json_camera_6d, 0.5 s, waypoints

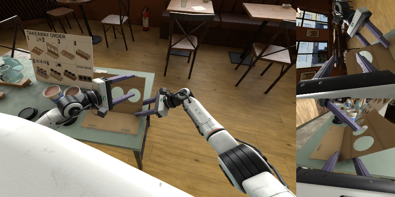R -51 59 665, -82 25 51, 15 -76 63, 57. L -77 -60 573, 68 -33 65, -6 86 50, 84. Base. Head 23 52. Camera 577, 0 -62 -78
{"right": {"position": [-0.051, 0.059, 0.665], "rotation": [-0.547, -0.594, -0.590, 0.151, -0.763, 0.628], "gripper": 0.057}, "left": {"position": [-0.077, -0.060, 0.573], "rotation": [0.731, 0.376, -0.569, -0.055, 0.864, 0.500], "gripper": 0.084}, "base": [0.000, 0.000, 0.000], "head": [0.398, 0.902]}

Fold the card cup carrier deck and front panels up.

{"right": {"position": [-0.051, 0.071, 0.665], "rotation": [-0.562, -0.579, -0.591, 0.146, -0.772, 0.618], "gripper": 0.035}, "left": {"position": [-0.095, -0.095, 0.524], "rotation": [0.751, 0.272, -0.601, -0.084, 0.943, 0.322], "gripper": 0.080}, "base": [0.000, 0.000, 0.000], "head": [0.396, 0.901]}
